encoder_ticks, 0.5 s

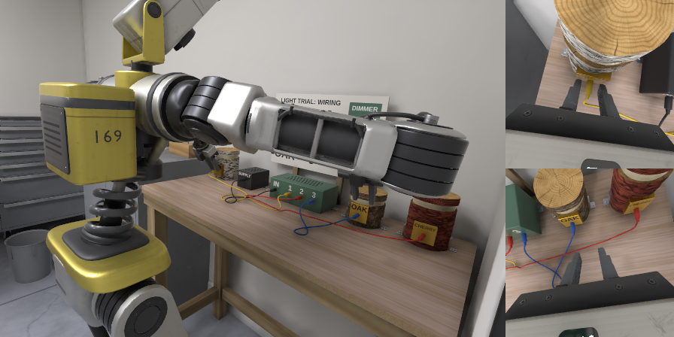R joints 58 78 -59 117 -115 69 40, 470 -349 135, 51 1 -86, 1 -100 0, 32. L joints 92 61 -113 88 -111 40 40, 577 363 60, 56 -2 -83, -2 -100 0, 32. Torso joints 434. Base. Camera -266 -571 352, 75 62 -22, 65 -76 7
2705,2931,1381,3379,740,2829,2506,32,3095,2737,765,3055,789,2501,2499,32,434,0,0,2048

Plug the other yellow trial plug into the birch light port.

2705,2931,1381,3379,740,2829,2506,32,3196,2867,809,3233,803,2644,2488,32,434,0,0,2048
